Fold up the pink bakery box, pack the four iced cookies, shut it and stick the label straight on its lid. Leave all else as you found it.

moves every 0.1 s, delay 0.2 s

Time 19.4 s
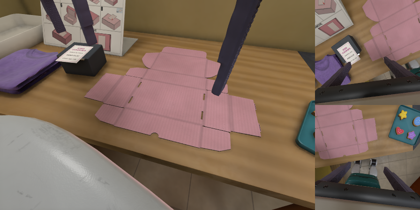C548 R533533276500600500581500442128e590498239 L444541350500600500581500442128e395492296 E535547

hold
R500498500 L500498500
R500494500e500494500 L500495500e500494500
R500489500e500489500 L500489500e500489500
R500485500e500484500 L500484500e500484500
R500480500e499481500 L500480500e500481500
R500475500e498477500 L500475500e501478500
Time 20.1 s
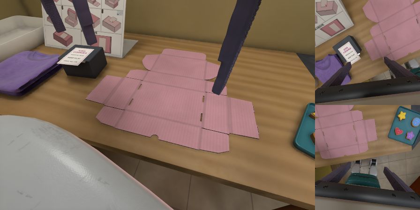C548 R533532276500600500581500442128e590499239 L444540350500600500581500442128e395492296 E535547

R500475500e499477500 L500475500e501478500
R500477500e499478500 L500477500e501478500
R500481500e500480500 L500481500e500480500
R500481500e500481500 L500481500e500480500
R500482500e501481500 L500482500e500481500
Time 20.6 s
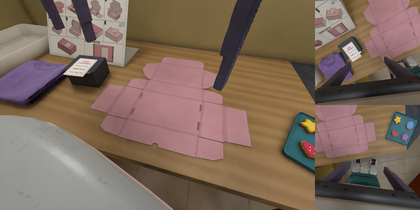C548 R533530276500600500581500442128e589498239 L444539350500600500581500442128e395492296 E535547

R500481500e500480500 L500480500e500480500
R500479500e500480500 L500479500e500480500
R500480500e500480500 L500480500e500480500
R500480500e500480500 L500481500e500480500
R500481500e501481500 L500481500e500480500
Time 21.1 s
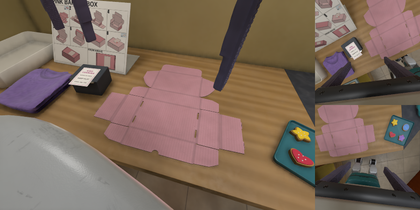C548 R533531276500600500581500442128e589498239 L444539350500600500581500442128e395492296 E535547

R500481500e500481500 L500481500e500480500
R500481500e500481500 L500481500e500481500
R500481500e500481500 L500481500e500481500
R500481500e500481500 L500481500e500481500
R500481500e500481500 L500481500e500481500
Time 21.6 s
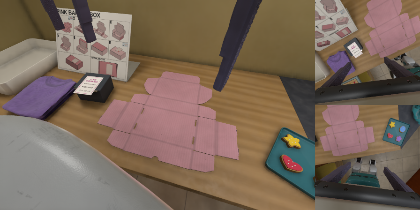C548 R533531276500600500581500442128e589498239 L444539350500600500581500442128e395492296 E535547

R500482500e500481500 L500482500e500481500
R500482500e501481500 L500482500e499481500
R500484500e502482500 L500484500e498482501
R500488500e502485500 L500488500e498485501
R500494500 L500494500
